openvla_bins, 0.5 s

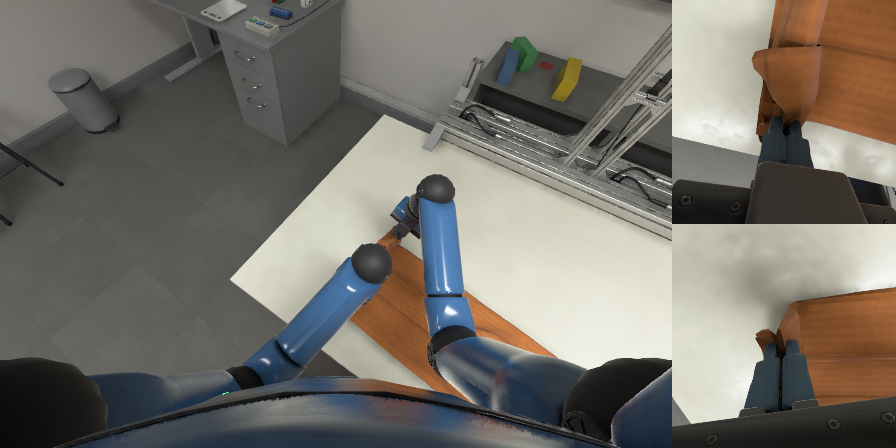R 176 23 866, -16 41 90, 75 64 -16, 7. L 30 165 775, -16 41 90, 75 64 -16, 5. Base. Head 0 58. Camera 858, 0 -53 -85

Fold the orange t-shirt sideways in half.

128 128 128 128 128 128 18 128 128 128 128 128 128 17 81 74 128 128 128
